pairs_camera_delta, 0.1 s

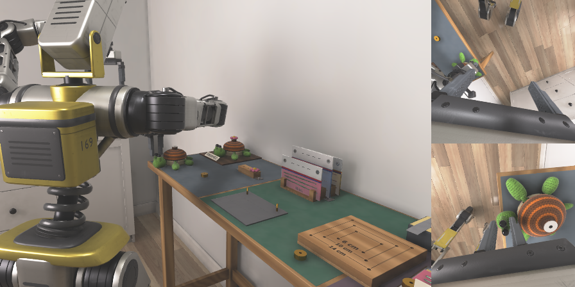R -232 34 1241, -1 97 23, 78 -14 61, 26. L -386 -201 1116, 0 97 23, -99 -4 16, 110. Base. Camera 383, 0 -97 -23

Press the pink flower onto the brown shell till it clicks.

R: position x=+4 y=-14 z=-4 | L: position x=+0 y=+0 z=+0
